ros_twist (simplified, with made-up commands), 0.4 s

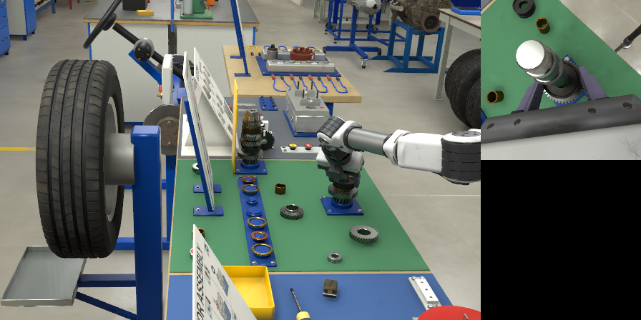R 616 -177 84, -32 -53 -79, -86 51 0, 59. Base. Camera 1024 1284 748, -8 -92 -38, -100 7 4

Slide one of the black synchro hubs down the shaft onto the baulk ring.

twist: {linear: {x: 0.000, y: 0.000, z: -0.007}, angular: {x: 0.00, y: 0.00, z: 0.00}}
gripper: {position: 0.070}
cmd_vel: {linear: {x: 0.000, y: 0.000}, angular: {z: 0.000}}
